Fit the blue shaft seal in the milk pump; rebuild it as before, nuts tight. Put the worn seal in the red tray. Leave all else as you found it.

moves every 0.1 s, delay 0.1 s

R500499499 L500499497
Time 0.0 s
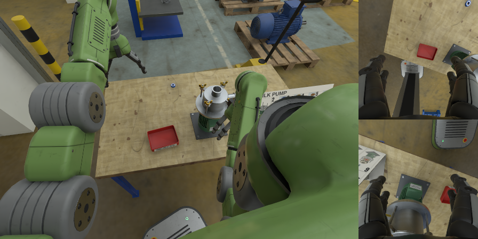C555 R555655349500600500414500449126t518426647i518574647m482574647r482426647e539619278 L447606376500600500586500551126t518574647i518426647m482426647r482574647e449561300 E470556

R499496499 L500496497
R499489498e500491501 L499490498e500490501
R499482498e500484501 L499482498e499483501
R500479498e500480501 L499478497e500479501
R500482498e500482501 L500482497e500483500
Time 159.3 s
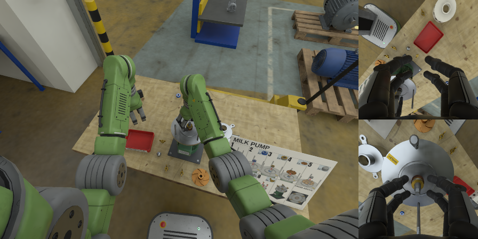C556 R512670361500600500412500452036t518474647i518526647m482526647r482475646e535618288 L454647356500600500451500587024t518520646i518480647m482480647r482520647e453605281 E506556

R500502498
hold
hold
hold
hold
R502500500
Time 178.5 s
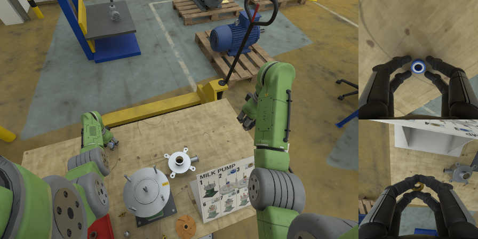C556 R568644346500600500412500452000t520498646i518505647m482500645r482494647e556605273 L399722358500600500410500544027t519522646i518479646m482478646r482522646e431628294 E506556

hold
L500499499t500498500i500502500m500502500r500498500
Lt500493500i500508500m500507500r500492500
Lt500489500i500511500m500511500r500489500
Lt500499499i500503499m500502499r500497499
Lt500495498i500508497m500508497r500492497
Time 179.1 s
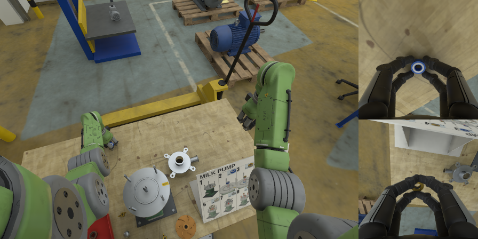C556 R568644346500600500412500452000t520498646i518505647m482500645r482494647e556605273 L399722358500600500410500544015t519516646i518485647m482483646r482516647e431628294 E506556

Lt500497500i500499500m500503500r500499500
Lt500498501i500498501m500502501r500502501
Lt500503501i500499501m500498501r500500501
Lt500500499i500507498m500505498r500493497
Lt500494497i500512495m500510495r500488495
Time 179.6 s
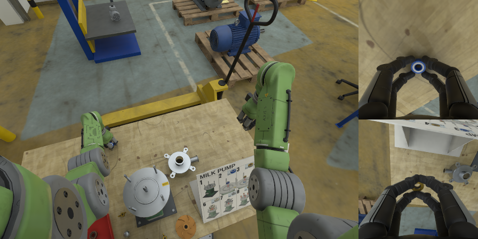C556 R568644346500600500412500452000t520498646i518505647m482500644r482494647e556605273 L399722358500600500410500544012t519514646i518486646m482486646r482515647e431628294 E506556

L501497499t500492496i500513494m500513494r500486494
L503486501500502500500
L506474503500506500500t499495498m500508497
L514469508500514501500
L522471513500522500500
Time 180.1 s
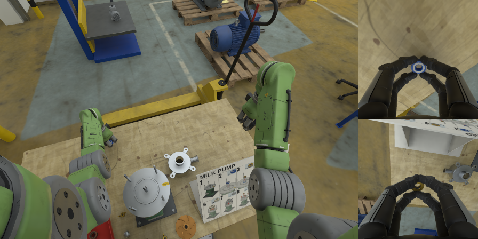C556 R568644346500600500412500452000t520498646i518506647m482500644r482494647e556605273 L401715359500600501413500550004t519511644i518491644m482491644r482511645e432628292 E506556

L527472518499528500500r500490496
L528473519499529500500
L525476517500526500500
L519481512500520500500
L511489506500511500500
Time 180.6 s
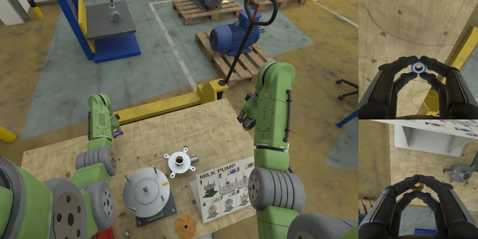C556 R568644346500600500412500452000t520498646i518505647m482500644r482493647e556605273 L414702368499600500445499584004t519511644i518491644m482491644r482511645e437625295 E506556

L504495501500504499500
hold
hold
L500500499 B500500501
B495498507
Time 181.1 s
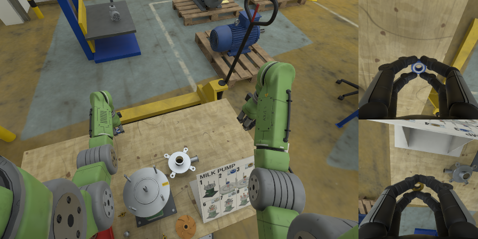C556 R568644346500600500412500452000t520498646i518506647m482500644r482493647e556605273 L415700369500600500451500587004t519511644i518491644m482491644r482511645e438624296 E506556

B486495519
B476491533
B467487546
B459483557
B453480565
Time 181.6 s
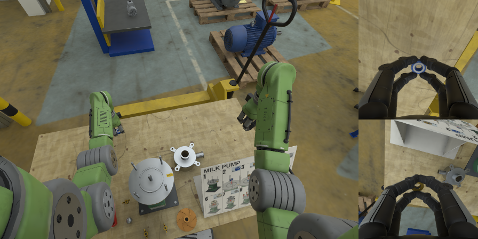C556 R568644344500600500412500452000t520498646i518506647m482500644r482493647e557605271 L415700368500600500451500587004t519511644i518491644m482491644r482511645e439624297 E506556

B449478572
B447477576
B446476578
B447477576
B449478572
